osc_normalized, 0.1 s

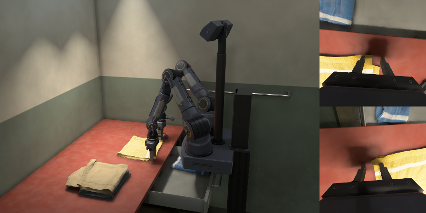R 400 -232 849, -1 17 -99, 0 99 17, 40. L 363 58 845, -1 -2 -100, 0 100 -2, 46. Base. Camera -194 1737 1768, 27 -91 -32, -96 -28 -2

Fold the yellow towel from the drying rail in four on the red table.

[0.001, 0.001, -0.019, 0.000, 0.000, 0.000, 0.28, -0.002, 0.002, -0.021, 0.000, 0.000, 0.000, 0.16, 0.000, 0.000, 0.000]
